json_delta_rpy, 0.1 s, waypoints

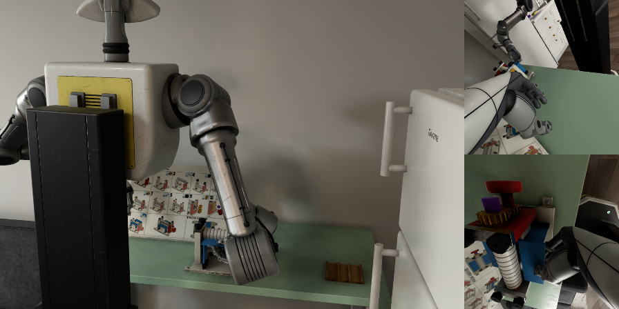R 343 -163 100, 40 91 -13, -6 -11 -99, 0, tips 17 43 133, 25 57 134, 10 57 136, -11 52 131. L 402 268 132, 0 0 -100, 34 94 0, 36, tips 14 -25 134, 26 -77 136, 6 -77 135, -11 -43 71. Base. Camera -949 -718 707, 91 36 -21, 37 -93 1

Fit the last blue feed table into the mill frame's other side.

{"right": {"position": {"x": 0.9, "y": 0.0, "z": -8.2}, "thumb": {"thumb_x": -5.0, "thumb_y": 34.2, "thumb_z": -18.1}, "index": {"index_x": -4.6, "index_y": -20.9, "index_z": -10.9}, "middle": {"middle_x": -5.0, "middle_y": -15.0, "middle_z": -9.0}, "ring": {"ring_x": 0.0, "ring_y": 1.0, "ring_z": 0.1}}, "left": {"position": {"x": 0.0, "y": -0.5, "z": 0.2}, "rotation": {"roll": 0.0, "pitch": 0.1, "yaw": 0.0}, "thumb": {"thumb_x": 0.4, "thumb_y": -0.2, "thumb_z": 0.0}, "ring": {"ring_x": 0.0, "ring_y": -0.5, "ring_z": -0.6}}, "base": {"forward": -0.1, "left": -0.4, "turn_left": 0.0}}
